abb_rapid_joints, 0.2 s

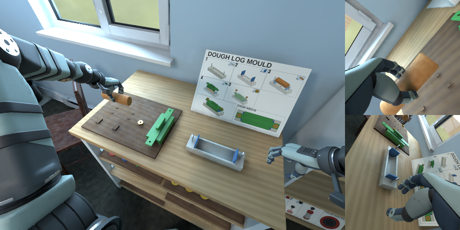R joints 148 52 33 123 28 -18 -75, 439 -176 958, 0 1 -100, 53 85 1, 44, tips 12 11 104, 20 67 105, 5 67 105, -9 34 56. L joints 152 32 -30 94 -17 -16 -36, 511 486 947, 1 0 -100, -100 0 -1, 34, tips 13 -15 104, 20 -62 105, 5 -62 105, -8 -36 47. Torso joints 667. Base. Head 24 47. Camera 127 34 1400, 62 28 -73, 41 -91 0
T_ROB_R: MoveAbsJ [148.4,52.3,32.8,122.8,28.0,-18.3,-75.5], vmax, fine, tool0;
T_ROB_R: g_MoveTo 43.9;
T_ROB_R: Set_thumb [12.4,10.9,104.3];
T_ROB_R: Set_index [19.8,67.4,105.3];
T_ROB_R: Set_middle [5.1,67.5,105.1];
T_ROB_R: Set_ring [-8.5,33.8,55.9];
T_ROB_L: MoveAbsJ [152.0,32.3,-30.4,93.9,-16.6,-16.4,-36.0], vmax, fine, tool0;
T_ROB_L: g_MoveTo 33.9;
T_ROB_L: Set_thumb [12.9,-15.4,104.4];
T_ROB_L: Set_index [19.9,-62.1,105.3];
T_ROB_L: Set_middle [4.8,-61.8,105.1];
T_ROB_L: Set_ring [-8.3,-35.8,47.4];
Set_torso [666.9];
Set_base [0.0,0.0,0.0];
Set_head [24.4,46.9];

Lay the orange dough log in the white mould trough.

T_ROB_R: MoveAbsJ [148.5,52.4,32.7,122.9,28.0,-18.3,-75.5], vmax, fine, tool0;
T_ROB_R: Set_thumb [12.6,10.8,104.3];
T_ROB_R: Set_index [19.8,67.6,104.9];
T_ROB_R: Set_middle [5.1,67.3,105.1];
T_ROB_R: Set_ring [-8.5,34.5,55.4];
T_ROB_L: MoveAbsJ [152.2,32.2,-30.4,94.0,-16.6,-16.4,-36.0], vmax, fine, tool0;
T_ROB_L: g_MoveTo 19.0;
T_ROB_L: Set_thumb [12.1,-27.3,102.4];
T_ROB_L: Set_index [18.9,-57.5,104.3];
T_ROB_L: Set_middle [4.8,-56.6,104.0];
T_ROB_L: Set_ring [-8.3,-36.5,46.7];
Set_base [-0.1,0.2,0.0];
